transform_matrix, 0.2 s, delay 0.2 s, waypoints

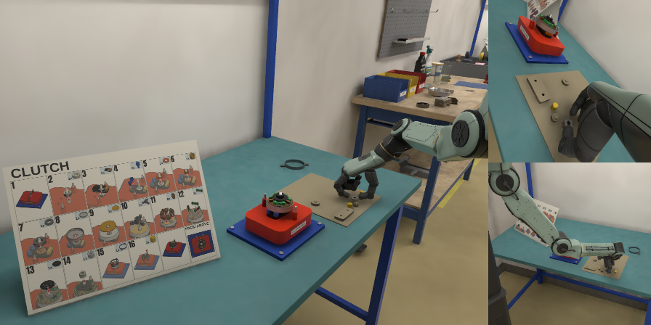R 630 -131 13, 0 0 -100, 65 76 0, 14, tips 22 34 129, 23 80 131, 8 53 90, -13 48 80. Base. Camera -148 694 587, 81 -43 -39, -46 -89 3
matrix: -0.763 0.646 0.001 0.630 0.646 0.763 0.000 -0.131 0.000 0.001 -1.000 0.013; gripper: 0.014; thumb: 0.022 0.034 0.129; index: 0.023 0.080 0.131; middle: 0.008 0.053 0.090; ring: -0.013 0.048 0.080
base: 0.000 0.000 0.000

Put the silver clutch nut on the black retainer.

matrix: -0.762 0.648 0.000 0.630 0.648 0.762 0.006 -0.132 0.004 0.004 -1.000 0.005; gripper: 0.013; middle: 0.007 0.052 0.089
